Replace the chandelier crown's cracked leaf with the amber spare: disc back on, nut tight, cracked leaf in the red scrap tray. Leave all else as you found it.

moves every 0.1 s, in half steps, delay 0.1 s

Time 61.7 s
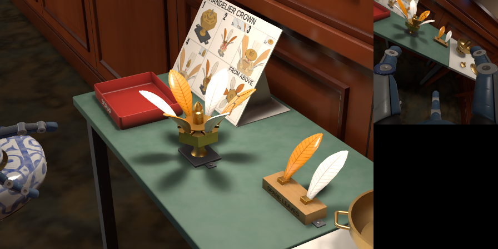C529 R425654507582538543546502411142t500418647i571541647m429541647e374569534

hold
B504500500
B514500500
B524501500
B530501500
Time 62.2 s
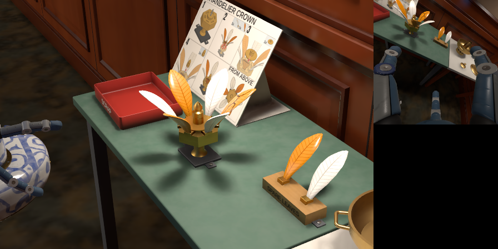C529 R428654508582538543546502411142t500418647i571541647m429541647e376569535

B529501500
B520501500
B509501500
hold
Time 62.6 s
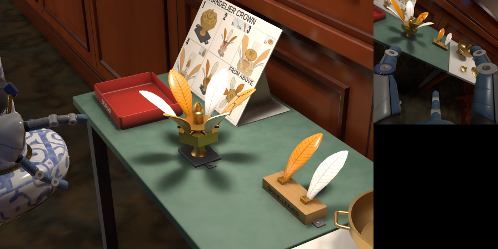C529 R438654514582538543546502411142t500418647i571541647m429541647e386569541

hold
hold
R505500503503500504500t500503500i497499500m503499500
R505498507508498509500t500509500i493496500m507496500
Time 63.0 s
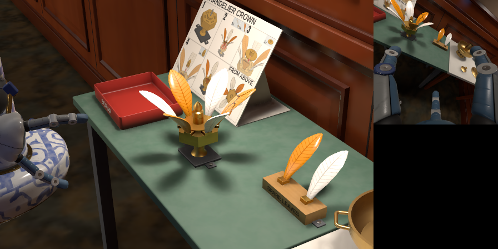C529 R438654514582539543545503411142t500419647i570541647m430541647e387569541

R510498512515496516500t500512500i490494500m510494500
R515500520520496525500t500510500i491494500m509494500
R521500527526496536500t500508500i491495500m509495500
R526498532527496542500t500506500i491495500m509495500
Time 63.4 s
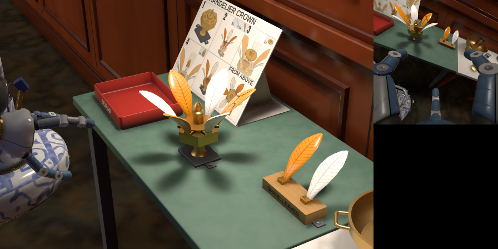C529 R441654518572546552545525415120t500432647i559534647m441534647e388568544

R528498536526498546500t500505500i491495500m509495500
R529500538522500549500t500505500i491495500m509495500
R529500538516504550500t500507500i491495500m509495500
R531498539513506551500t500508500i491494500m509494500
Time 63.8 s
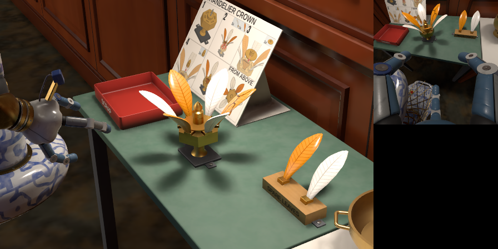C529 R446654526555558560533551421102t500438647i549529647m451529647e389568548

R532498543508506549500t500508500i491494500m510494500
R534498545504508548500t500508500i490494500m510494500
R534498547497510545500t500508500i490494500m510494500
R537496553491510542500t500508500i489494500m511494500
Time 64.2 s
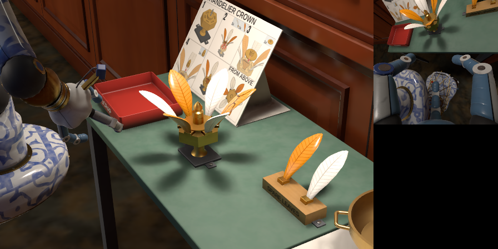C529 R452655536533572561507563422078t500448647i538522647m462522647e390567553

R542496558486510539500t500510500i489494500m511494500
R547498563481510534500t500512500i495497500m505497500
R555498576478508526500t500512499i495497499m505497499
R561496585475506518500t500509499i498499499m502499499
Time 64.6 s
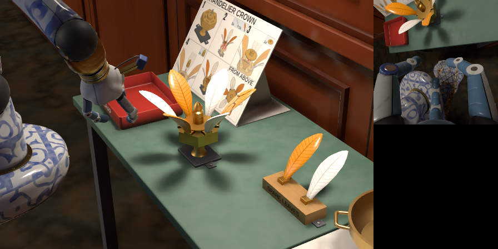C529 R461655549514586550485551415054t500461647i528516647m472516647e390567557

R566496590473504511500t500510497i483491494m516491494
R569498596477506506500t500501500i499500500m501500500
R569500596481512505500t500502500i498499500m502499500
R566502590483518505500t500516495i486492493m515492493
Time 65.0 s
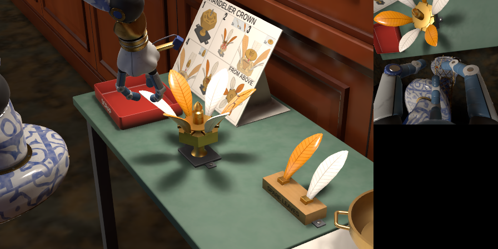C529 R475655569507594532478533408036t500469645i520512645m480512645e394567560

R561506583485524507500t500500501i504502501m496502501
R558514578487530508500t500498501
R552526570488536512500e577524499
R549536565486542513500t500498501
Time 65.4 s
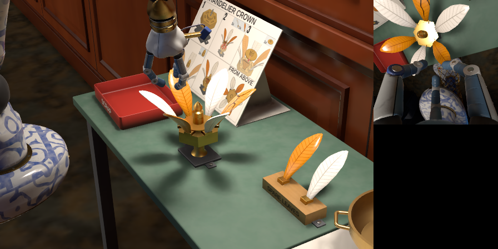C529 R489658589504598518455518413040t500471646i524514646m476514646e411571559

R547542561486544511500
R542544560485544509500
R535540549485540507500
R527534538486532502500
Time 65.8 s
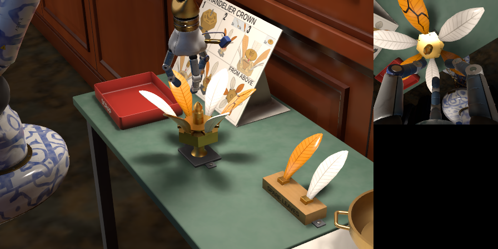C529 R498666600500600507431505428043t500471646i525515646m475515646e424577564

R518522523490522500500
R510512512494514499500
R505506505
hold
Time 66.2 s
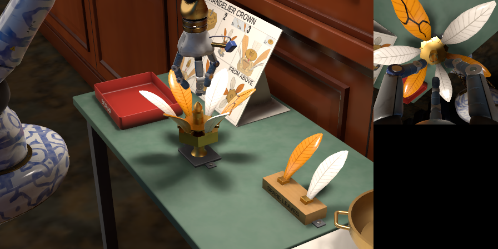C529 R501670605500600500421500439043t500471646i525515646m475515646e432582570

hold
hold
hold
R500510500500508500500
R498520502500518500500e499502520
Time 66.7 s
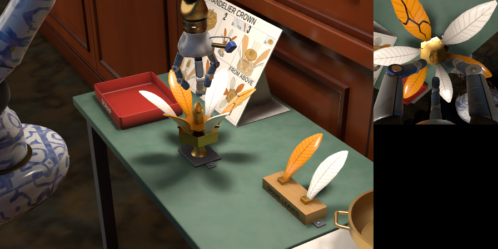C529 R501671605500600500420500441043t500471646i525515646m475515646e432582571

R499526504500526502500e492502550
R499526506500530502500e485504569
R499526506500534500500e482508576
R499526504500534500500e483512578
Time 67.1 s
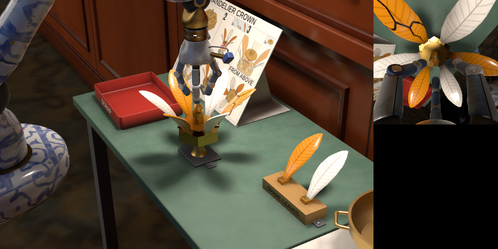C529 R501676606499600501410499457043t500471646i525515646m475515646e431583580

R500526502500532498500e486518573
R500530502500530498500e489524567
R500532500500518500500e496524551
R500532500e502520534
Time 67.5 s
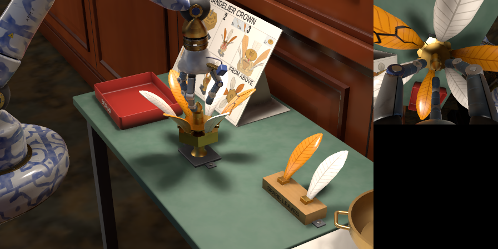C529 R501683607499600501402499479043t500471646i525515646m475515646e428587595

R500528498e504516522
R500522498e503512516
R500512500e501506508
R500504500e500500502
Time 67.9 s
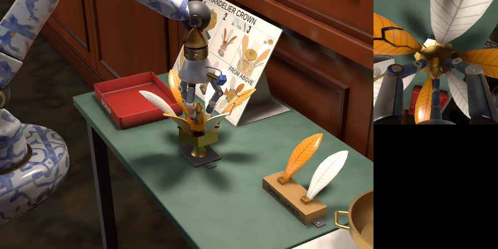C529 R501689607499600501402499480043t500471646i525515646m475515646e428591601

hold
hold
Rt500503500i498499500m502499500
Rt500508500i493496500m507496500
Rt500501500i499499500m501499500
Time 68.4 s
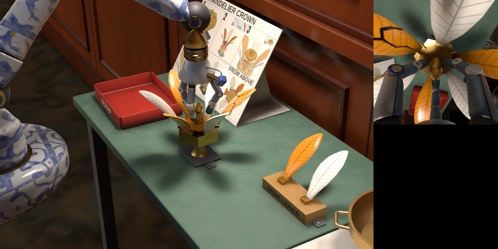C529 R501689607499600501402499479038t500474647i524514646m476514646e428591601

Rt500506498i492495497m508496497
Rt500503500i498499500m502499500
Ri497499501m503498501
Rt500503501i499499502
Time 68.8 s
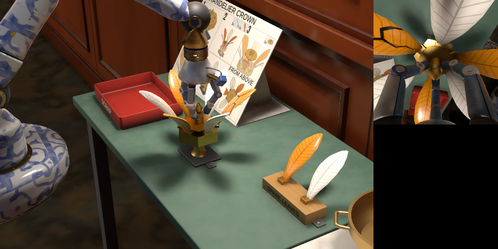C529 R501689607499600501402499479028t500478646i519511645m481511645e428591601

Rt500498501i497498501m503498501
Rt500505498i494496497m506497497
Rt500511495i488493493m512493493
R500500500500498500500t500511495
R500498500500478500500
R500498500500452500500
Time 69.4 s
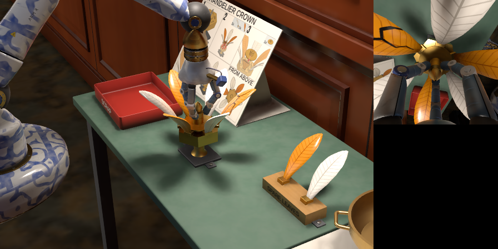C529 R501689607499600501402499479023t500480646i517510646m483509645e428591601

R500498500500424500500m511495495
R500498500500404500500
R500498500500394500500i490492494m512495494
R500498500502392500500t500510495i488491493m514494493
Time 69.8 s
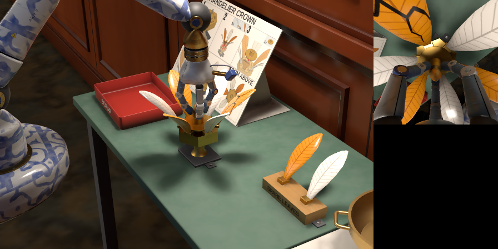C529 R501689607499600500427499432023t500480646i516510645m483509645e430589598

R500498500502390500500t500512495i486490492m515492492
R500498500500392500500t500512494i485490491m516492491
R500498500500392500500
R500498500502392500500
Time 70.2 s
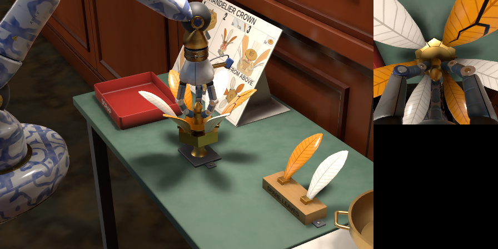C529 R501689607499600500511500401023t500481645i516510645m483510645e432587591

R500498500502392500500
R500498500500392500500
R500498500500392500500
R500498500500392500500
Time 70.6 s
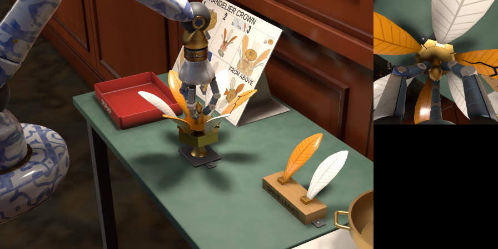C529 R501689607500600500581501441023t500481645i516510645m483510645e433587585

R500498500500392500500
R500498500500392502500
R500498500500392502500
R500498500502390500500
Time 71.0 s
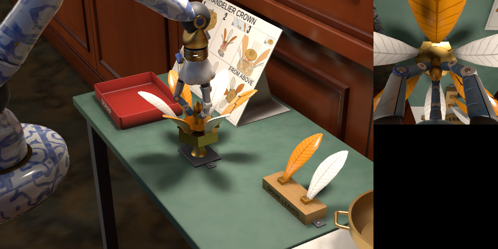C529 R501689607499600500600501509023t500481645i516510645m484510645e435586581

R498498500502390500500
R498500500500392500500
R500500500500392500500
R500500498500392500500
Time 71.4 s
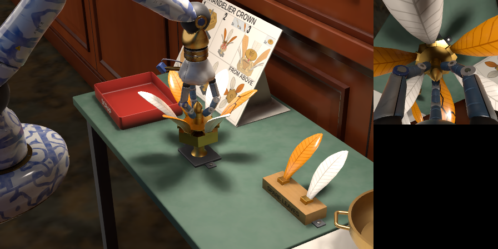C529 R501689607500600501560500580023t500480645i516510645m484509645e437587576

R500500498500392500500
R500500500500394502500
R500500500500394502500
R500500500500390500500
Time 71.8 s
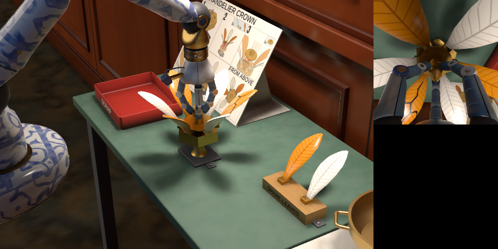C529 R501689607499600501473499596023t500481645i516510645m484510645e440588569

R500500500500392500500
R500500498500392500500
R500500498502392500500e512512465
R500500500502392500500
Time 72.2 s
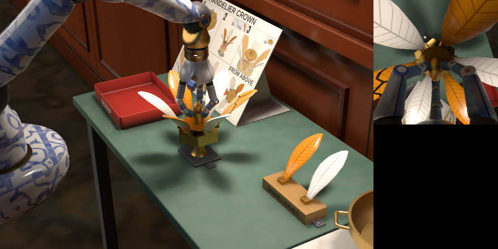C529 R501689607499600500415499553023t500481645i516510645m484510645e441589565

R500500500500392500500
R500502500500398500500
R500502500502416500500t500512495m516493492
R500500500502438500500
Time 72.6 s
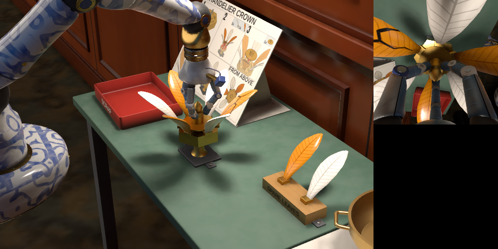C529 R501689607499600500403499475023t500481645i516510645m484510645e444593559

R500500500500468500500
R500502500500490500500
Rt500510496i488492494m514495494
Rt500508497i490493495m512496495
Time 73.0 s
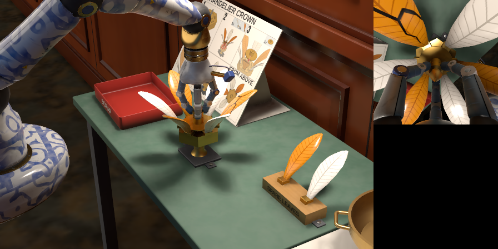C529 R501689607499600501415500448023t500481645i516510645m484510645e445594556

R500500500t500507497i491494496m510496496
R500498500t500502499i497498499m503498499
R500498500500504500500t500499500i500500499m499500500
R500498500500524500500t500499500i501501500
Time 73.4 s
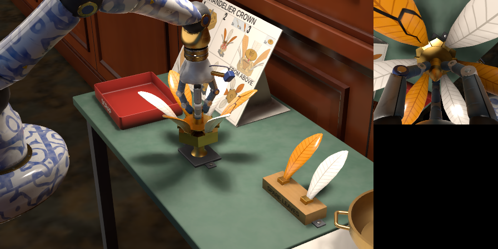C529 R501688607499600501414500449025t500479646i517510646m483510646e445594557

R500498500500548500500t500498500i501501500m499501500
R500498500500576500500i501501500m499501500
R500498500500598500500m499500499
R500498500498606500500m499500499
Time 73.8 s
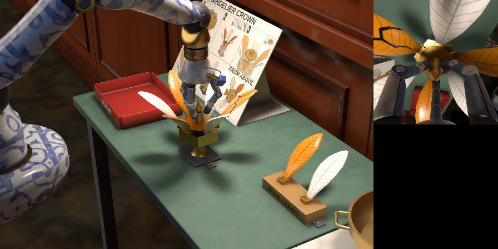C529 R501688607500600501400500501029t500477646i519511646m481512646e443591560

R500500500498608500500t500499500i501501500m498500500
R500500500500608500500
R500500500500606500500t500499500i502501500
R500498500500608500500t500498501i502501501m498501501
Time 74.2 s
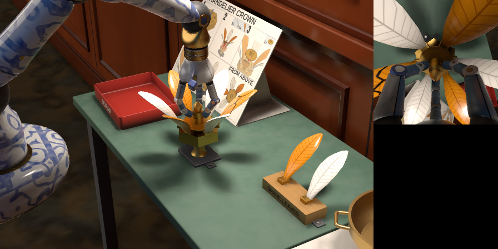C529 R501688607499600501433499574031t500477646i520512646m480512645e440589567

R500498500500608500500
R500500500500608500500i502500501
R500500500500608500500t500499500i501500500
R500498500500608500500
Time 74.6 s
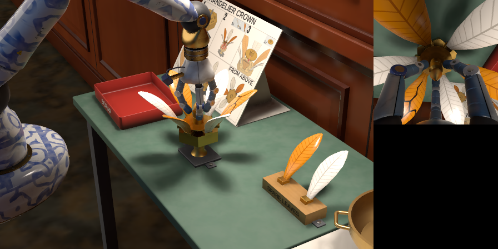C529 R501688607500600501500499600034t500475647i522513647m478512646e439587571

R498498500500606502500
R500500500500606502500
R500500500498608500500
R500498500498608500500
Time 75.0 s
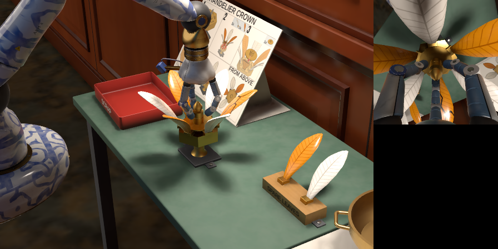C529 R501688607499600501573500569035t500474646i522513646m478512646e437587576

R500498500500608500500
R500500500500608500500
R498500500500608500500
R500500500500608500500
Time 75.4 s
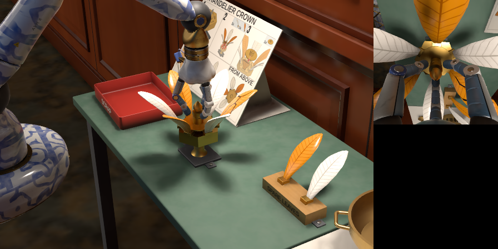C529 R501688607499600501600501492035t500474646i522513646m478512646e435586582

R500498498498606500500
R500498498498608500500
R500500500500608500500
R500500500500608500500
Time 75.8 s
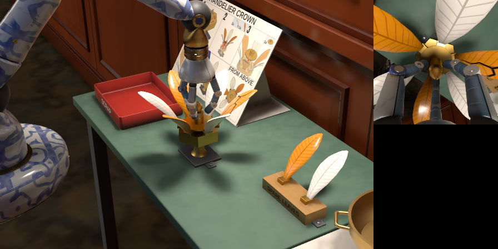C529 R501688607499600501562501422035t500474646i522513646m478512646e433587587

R500500500498608500500
R500500500498606498500e493504519
R500500500500608498500
R500498500500608500500
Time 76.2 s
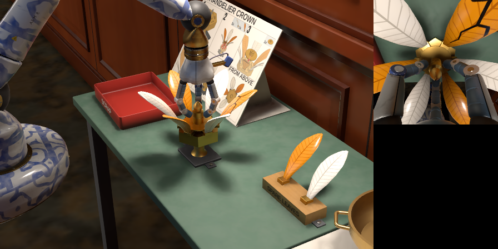C529 R501688607499600501484501401035t500474646i522513646m478512646e431588592

R500500502500606500500
R500500500498608500500
R498500498498604500500
R500500500500586500500
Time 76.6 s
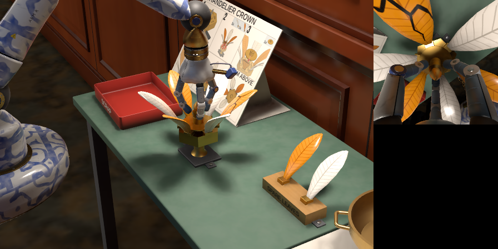C529 R501688607499600500417500444035t500474646i522513646m478512646e429589598

R500500500500562500500
R500500500500532500500
R500500500500510500500
R500498500
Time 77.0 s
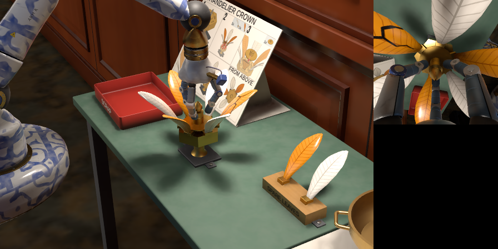C529 R501688607499600501402500480035t500474646i522513646m478512646e428590601

hold
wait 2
Rt500505500i496498500m504498500
hold
Ri496498500
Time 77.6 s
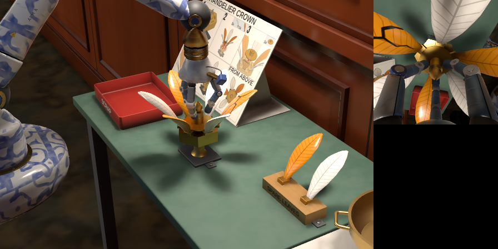C529 R501688607499600501402499480031t500477646i521512646m480512646e428591601

Rt500501500i499499500m501500500
Rt500505498i493496497m507496497
Rt500510496i488493494m513493494
Rt500513494i485491492m515491492
hold
R500500500500488500500m515491492
R500498500500466500500i485491492
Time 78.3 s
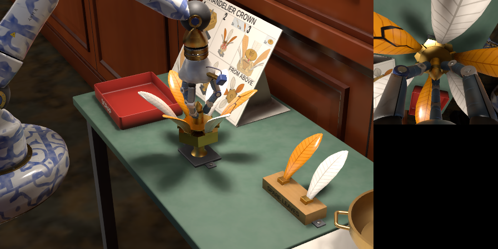C529 R501688607499600501402499479024t500480646i517510646m483510646e428591601

R500498500500438500500
R500498498500410500500t500512494m516491491
R500498500500396500500t500513494i484490491
R500498500500392500500
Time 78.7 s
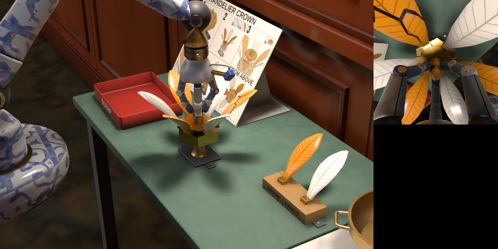C529 R501688607499600500421500439023t500480646i517510646m483509646e429589598

R500498500502392500500
R500500498502392500500
R500500498500392500500
R500498500500390500500
